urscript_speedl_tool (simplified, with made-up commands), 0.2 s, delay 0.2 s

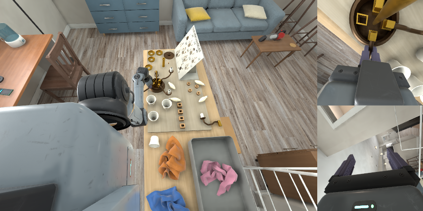R 452 242 -420, 98 -18 3, 16 95 26, 94. L -77 850 610, 16 98 13, 61 0 -79, 11. Base. Head 85 63. Camera 1723, 0 89 45, 100 0 0

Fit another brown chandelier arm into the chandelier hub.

right: speedl(in_tool([0.000, 0.000, 0.000, 0.00, 0.00, 0.00]), a=5)
right: rq_move(0)
left: speedl(in_tool([-0.005, -0.002, 0.006, 0.00, 0.00, 0.00]), a=5)
left: rq_move(254)
set_base([0.000, 0.000, 0.00])
set_head([0.00, 0.00])
